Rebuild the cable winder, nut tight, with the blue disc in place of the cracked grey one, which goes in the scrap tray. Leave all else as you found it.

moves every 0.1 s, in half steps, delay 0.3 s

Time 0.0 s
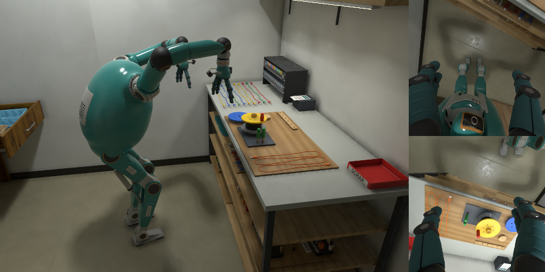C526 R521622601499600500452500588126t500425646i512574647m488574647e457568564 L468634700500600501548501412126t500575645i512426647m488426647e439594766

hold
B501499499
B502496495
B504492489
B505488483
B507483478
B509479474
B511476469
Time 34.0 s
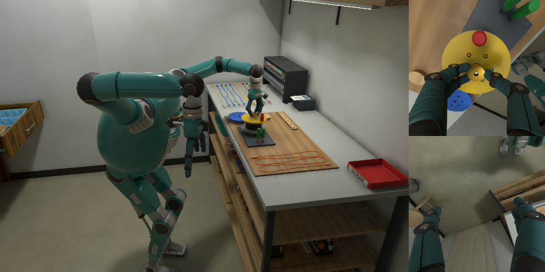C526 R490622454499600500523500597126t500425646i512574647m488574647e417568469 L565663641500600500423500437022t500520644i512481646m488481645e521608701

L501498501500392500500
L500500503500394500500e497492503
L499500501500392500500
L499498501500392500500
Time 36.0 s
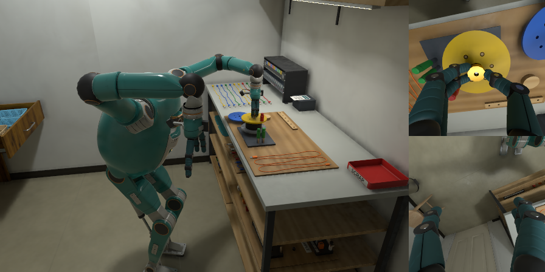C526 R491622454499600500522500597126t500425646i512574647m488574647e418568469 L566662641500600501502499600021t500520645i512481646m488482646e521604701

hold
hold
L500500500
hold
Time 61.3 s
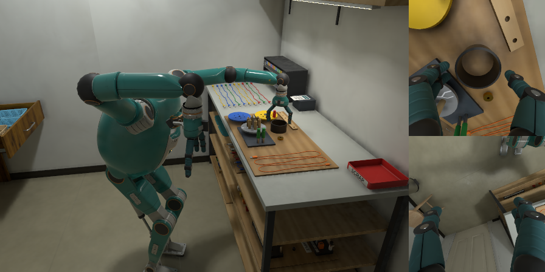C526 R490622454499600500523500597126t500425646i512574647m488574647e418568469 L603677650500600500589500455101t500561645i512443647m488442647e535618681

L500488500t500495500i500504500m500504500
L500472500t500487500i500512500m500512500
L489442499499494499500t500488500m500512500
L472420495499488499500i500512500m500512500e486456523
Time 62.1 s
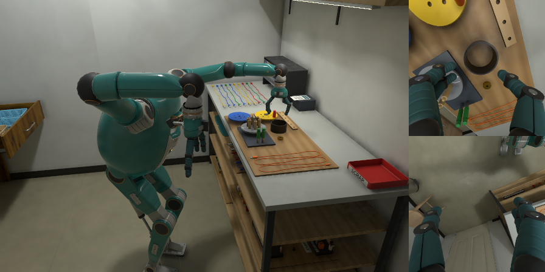C526 R490622454499600500522500597126t500425646i512574647m488574647e418568469 L599662649501600500592499461074t500547645i512455647m488456647e533612684

L399498485499460501500t500490500i500512500m500512500
L402500486499462501500t500488500i500512500m500512500
L409506485500466503500t500488500i500512500m500512500
L424510487500470503500t500488500i500505500m500505500
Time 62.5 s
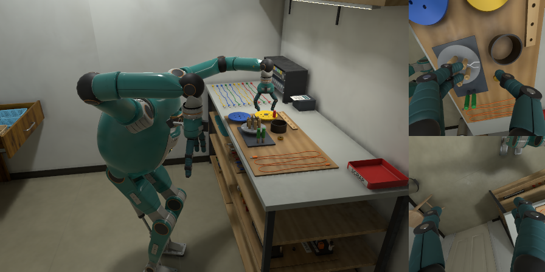C526 R491623454499600500522500597126t500425646i512574647m488574647e417568469 L578657647501600500599499487054t500541645i512469647m488470647e524606697

L454514493499480501500t500488500i500505500m500505500
L482516497t500499500m500502500
L496512498t500496499i500507499m500507499
Lt500497500i500501500m500501500
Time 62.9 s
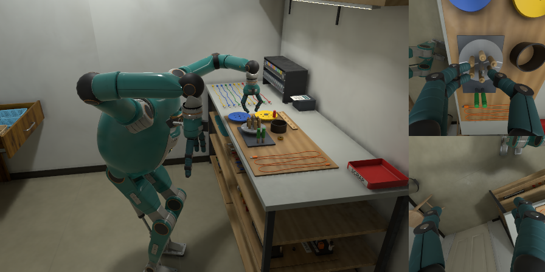C526 R490622454499600500522500597126t500425646i512574647m488574647e417568469 L560658644501600500599499511029t500526646i512480647m488481647e517604704

Lt500493499i500503499m500503499
Lt500498500i500498500m500498500
Lt500498499i500501499m500501499
Lt500499500i500498500m500498500
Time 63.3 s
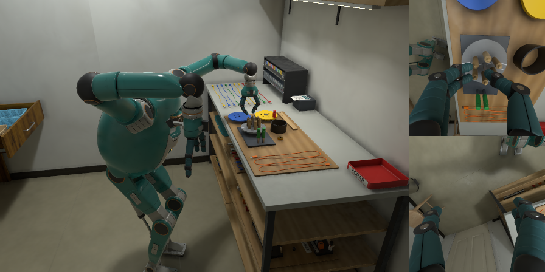C526 R491622454499600500522500597126t500425646i512574647m488574647e417568469 L559660644501600500599499512019t500521645i512485647m488485646e515604705

Lt500499501
Lt500499501
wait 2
L500514500
L500528500501500501500
L499544501
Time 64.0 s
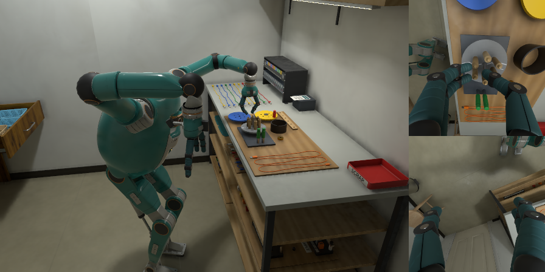C526 R490622454499600500522500597126t500425646i512574647m488574647e417568469 L559660644501600500599499512017t500518646i512483646m488483646e516604705

L500548500
L500536500
L500518500
hold
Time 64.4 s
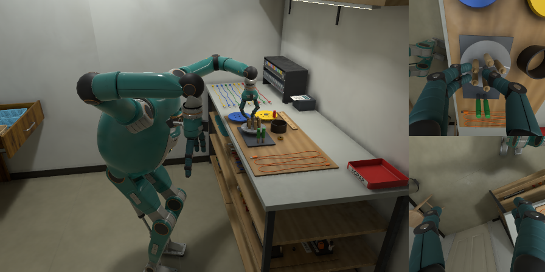C526 R490622454499600500522500597126t500425646i512574647m488574647e417568469 L559667644500600500599500512017t500518646i512483646m488483646e516606705

hold
hold
L500500500500498500500t500495500i500504501m500504501
hold
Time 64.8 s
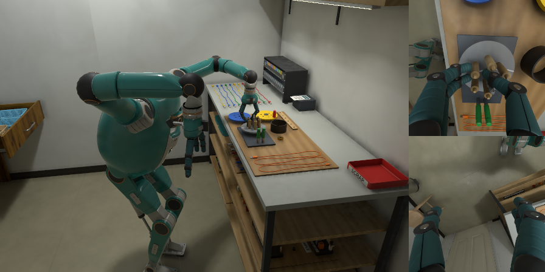C526 R490622454499600500522500597126t500425646i512574647m488574647e417568469 L559671644500600500599500512017t500518646i512483646m488483646e516608705

L500500500500498500500t500495500i500505500m500504500
Lt500495500i500506500m500506500
Lt500499500i500506500m500506500
L500498500t500498499i500502499m500502499
L500488500t500494497i500504498m500504498
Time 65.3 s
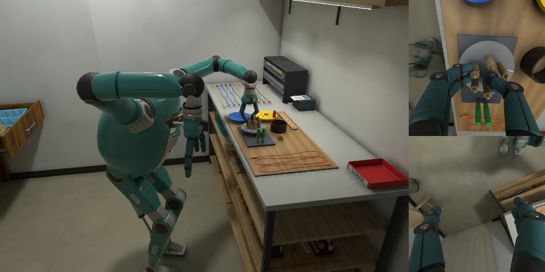C526 R490622454499600500522500597126t500425646i512574647m488574647e417568469 L559671644500600500599500513010t500513646i512487647m488486647e516608705

L500470500500502500500t500488495i500505497m500505497
L500438500t500488495i500507497m500507497e497472500
L500414503i500508496m500508496
L499422523
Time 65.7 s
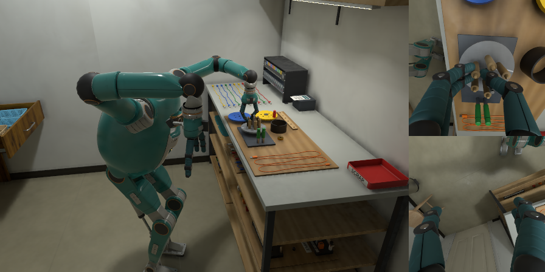C526 R490622454499600500522500597126t500425646i512574647m488574647e417568469 L559670644500600500599500513007t500513646i512489647m488488647e516607705

L499446547499500501500
L500474578i500508497m500508497
L499492605
L499500613
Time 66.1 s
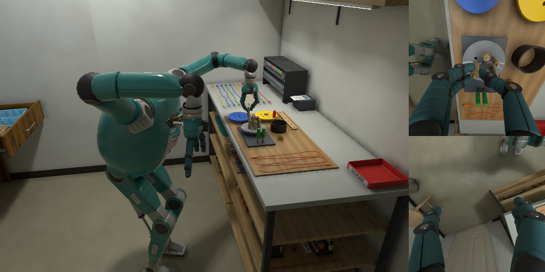C526 R490622454499600500523500597126t500425646i512574647m488574647e417568469 L559655646500600500599500513005t500511645i512489646m488489646e514601706

L499504613
L499520608
L500540599
L500562569
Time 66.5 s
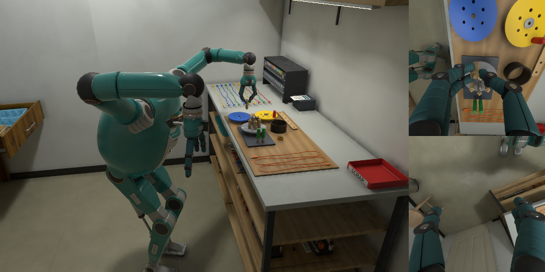C526 R490622454499600500522500597126t500425646i512574647m488574647e417568469 L559651666500600499599501513005t500511645i512489646m488489646e502596714

L500574540501500499500
L500558516
L500534503
hold
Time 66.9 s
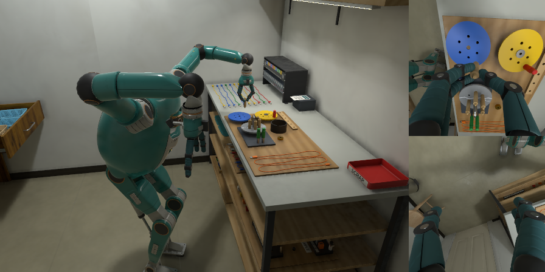C526 R490622454499600500522500597126t500425646i512574647m488574647e417568469 L559660686499600499599501513005t500511645i512489646m488489646e492593718

L500504500
L500500500
hold
hold
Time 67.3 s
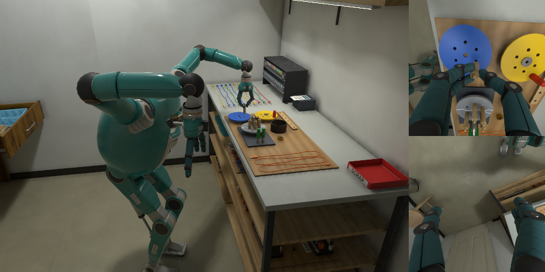C526 R490622454499600500522500597126t500425646i512574647m488574647e417568469 L559668688500600500599500513005t500511645i512489646m488489646e492594718

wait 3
L501510499500500503500
L503522497
L503530500500500503500
L501528501
L500520500
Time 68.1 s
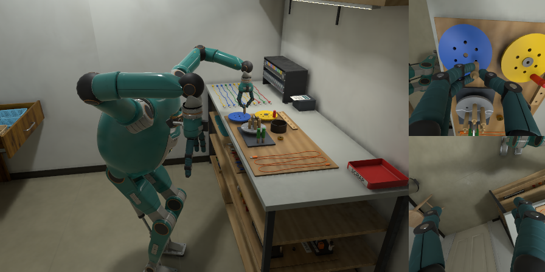C526 R490622454499600500523500597126t500425646i512574647m488574647e417568469 L559670688499600500599501513005t500511645i512489646m488489646e493594718

L500510500
hold
hold
L500500500
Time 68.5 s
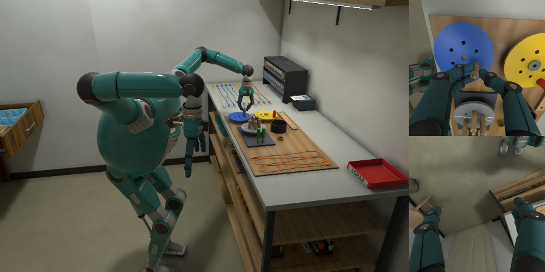C526 R490622454499600500522500597126t500425646i512574647m488574647e417568469 L560675688498600499599502513005t500511645i512489646m488489646e495596718

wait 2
Lt500495498i500504499m500504499
L500500500500498500500t500500501i500501500m500501500
Lt500502500i500499500m500499500
L500498500t500503500i500497500m500497500
L500490500t500503499i500496499m500496499
L499478499500502500500t500503500i500496500m500496500
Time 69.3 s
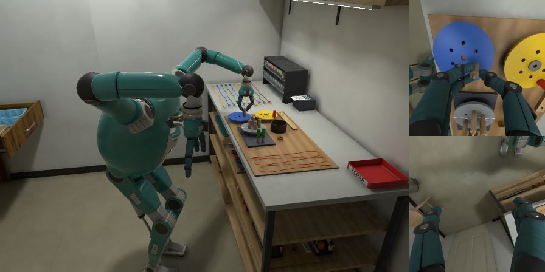C526 R490622454499600500522500597126t500425646i512574647m488574647e417568469 L560675688498600499599502513006t500511645i512488647m488488647e495596718

L500450494t500503500
L501428486500498500500m500499500
L505430461500494500500t500502500
L510448435500490500500
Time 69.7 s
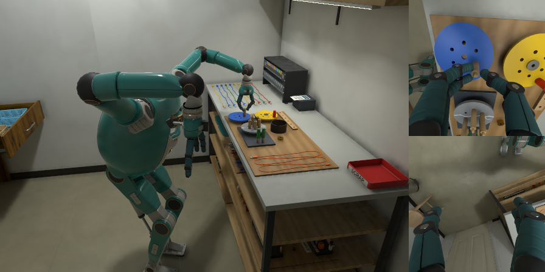C526 R490622454499600500522500597126t500425646i512574647m488574647e417568469 L560673688498600499599502513013t500515645i512485646m488485646e494596718

L515472414500486500500
L519490403500482500500e558524475
L517500399500482500500e564522467
L516500400501484499500
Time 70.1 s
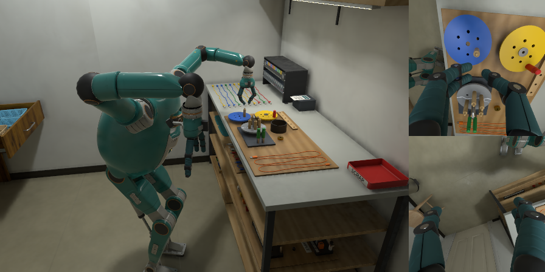C526 R490622454499600500523500597126t500425646i512574647m488574647e417568469 L561659680498600500599502517016t500517645i512484647m488484646e496595717

L512504411499486499500
L511508431499488499500
L507512459500492500500
L502514485
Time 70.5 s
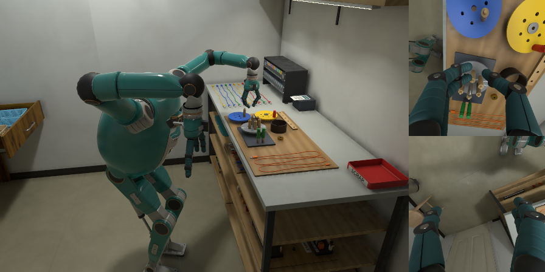C526 R490623454499600500522500597126t500425646i512574647m488574647e418568469 L564658659499600500596501529016t500518645i512484647m488484646e509601710

hold
hold
hold
hold
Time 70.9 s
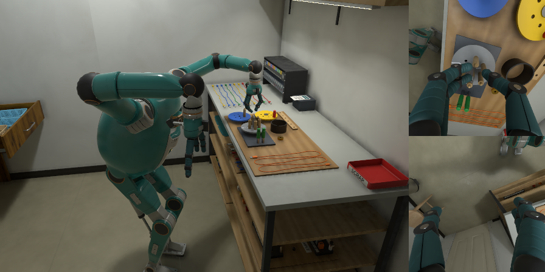C526 R490622454499600500522500597126t500425646i512574647m488574647e417568469 L565659649500600500594500535016t500518645i512484647m488484646e516604705

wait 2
L501514501
L501530501499500499500
L500544500
L499548501
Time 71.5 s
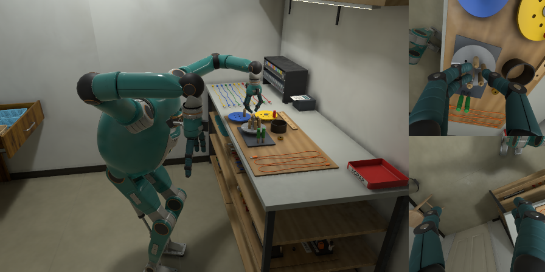C526 R490622454499600500522500597126t500425646i512574647m488574647e417568469 L565660649500600500594500535016t500518645i512484647m488484646e516604705

L499536501
L500518500
hold
hold
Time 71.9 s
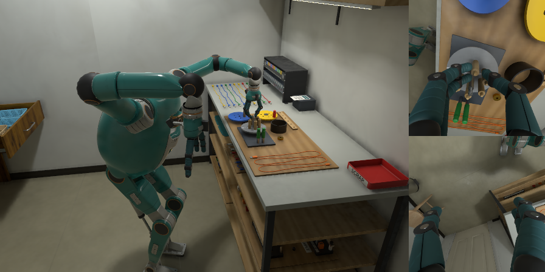C526 R490622454499600500522500597126t500425646i512574647m488574647e417568469 L565669649500600499594500535016t500518645i512484647m488484646e516606706

L500500500
hold
Lt500496500i500504500m500503500
Lt500495500i500505500m500504500
L500500500500502500500t500495500i500505500
Lt500495500i500505500m500504500
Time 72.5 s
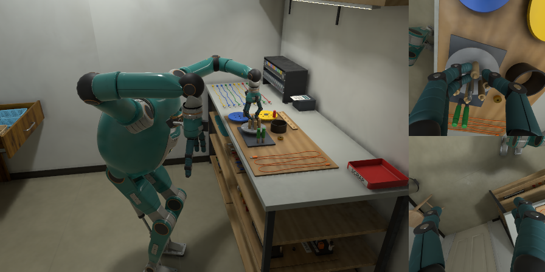C526 R490622454499600500522500597126t500425646i512574647m488574647e417568469 L565671649500600499594500535016t500518645i512484647m488484646e516607706

Lt500499500i500506500m500504500
Lt500498499i500502499m500501500
L500498500t500494497i500504497m500504498
L500488500t500489495i500506496m500506497
